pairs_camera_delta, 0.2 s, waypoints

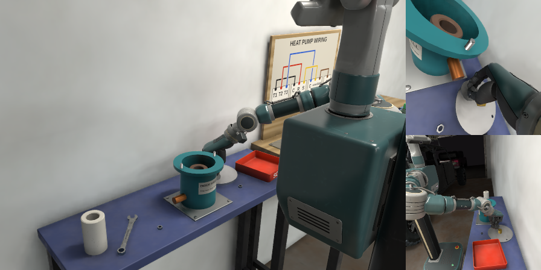R 35 129 1239, -3 93 38, -100 -6 5, 6, tips 14 35 124, 24 53 125, 5 59 125, -10 43 56, -22 42 51. Camera 1407, 2 -93 -38

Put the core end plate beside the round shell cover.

position x=+1 y=+6 z=+1 rotation rx=+0.3 ry=-0.4 rz=+1.0 grip=-6 thumb thumb_x=-1 thumb_y=+10 thumb_z=-3 index index_x=+0 index_y=-2 index_z=-1 middle middle_x=+0 middle_y=-8 middle_z=-3 ring ring_x=+0 ring_y=+0 ring_z=+0 little little_x=+0 little_y=+0 little_z=+0
